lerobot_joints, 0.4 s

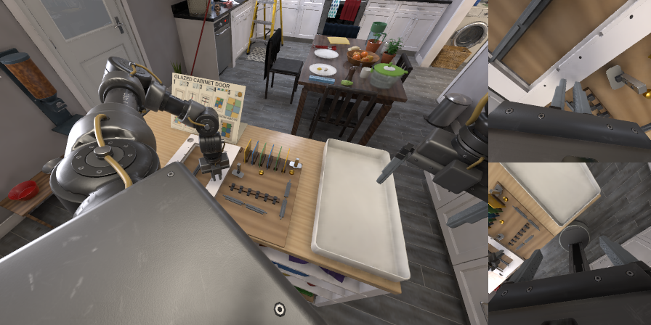R joints 144 -4 -133 106 -31 41 -159, 456 -25 1305, 0 0 -100, 0 -100 0, 110. L joints 78 75 -117 112 -55 -17 9, 333 490 946, 0 0 -100, 91 -41 0, 15. Torso joints 922. Base. Head 48 50. Camera 102 58 1613, 43 48 -77, 74 -67 0
{"right_j1.pos": 144.5, "right_j2.pos": -4.3, "right_j3.pos": -133.2, "right_j4.pos": 105.7, "right_j5.pos": -30.7, "right_j6.pos": 41.5, "right_j7.pos": -159.0, "right_grip.pos": 100, "left_j1.pos": 78.1, "left_j2.pos": 74.7, "left_j3.pos": -117.0, "left_j4.pos": 112.1, "left_j5.pos": -54.8, "left_j6.pos": -16.6, "left_j7.pos": 8.5, "left_grip.pos": 14, "t1.pos": 921.5, "forward.pos": 0.0, "left.pos": 0.0, "turn_left.pos": 0.0, "pan.pos": 48.1, "tilt.pos": 50.0}

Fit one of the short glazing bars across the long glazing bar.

{"right_j1.pos": 144.5, "right_j2.pos": -4.3, "right_j3.pos": -133.2, "right_j4.pos": 105.6, "right_j5.pos": -30.6, "right_j6.pos": 41.5, "right_j7.pos": -159.1, "right_grip.pos": 100, "left_j1.pos": 76.2, "left_j2.pos": 66.8, "left_j3.pos": -114.3, "left_j4.pos": 118.1, "left_j5.pos": -58.9, "left_j6.pos": -21.6, "left_j7.pos": 40.5, "left_grip.pos": 14, "t1.pos": 921.5, "forward.pos": 0.0, "left.pos": 0.0, "turn_left.pos": 0.0, "pan.pos": 48.0, "tilt.pos": 49.9}
